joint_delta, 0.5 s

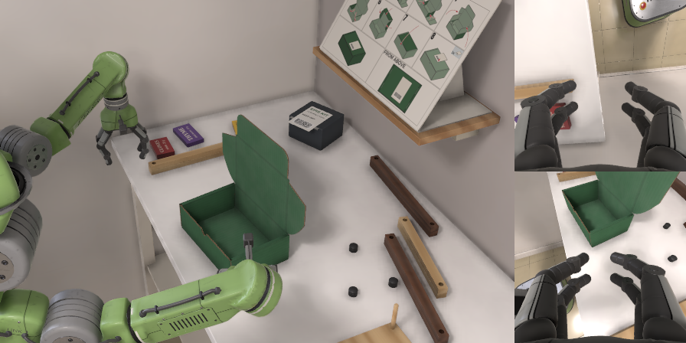R joints 31 -30 91 49 96 -130 60, 504 -234 140, 38 64 -67, 87 -50 2, 30, tips 18 -24 147, 18 23 146, -18 23 147, -18 -23 146. L joints 23 4 73 32 55 -140 13, 530 383 83, 1 -1 -100, -95 31 -1, 71, tips 18 44 147, 18 -43 147, -18 -44 147, -18 43 147. Torso joints 700. Base. Camera -39 -1045 1125, 46 66 -59, 82 -57 0

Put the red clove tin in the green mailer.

R498502501498499499504499t500499500i500500500m500500500r500500500 L534514486486476520530501t500500500i500500500m500500500 B500500500
